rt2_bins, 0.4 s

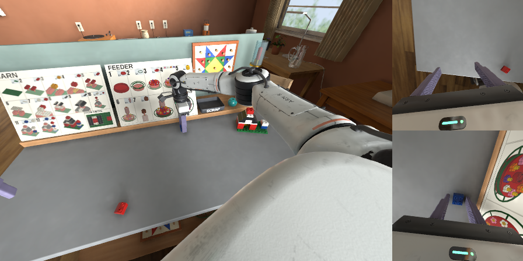R 613 -322 20, 0 0 -100, 94 -34 0, 49. L 537 299 164, 0 0 -100, -12 -99 0, 106. Base. Head -37 44. Camera 136 -50 510, 58 -44 -69, -60 -80 0

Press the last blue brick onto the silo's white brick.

0 128 128 127 128 128 129 255 128 128 128 128 128 128 44 128 128 128 128 128
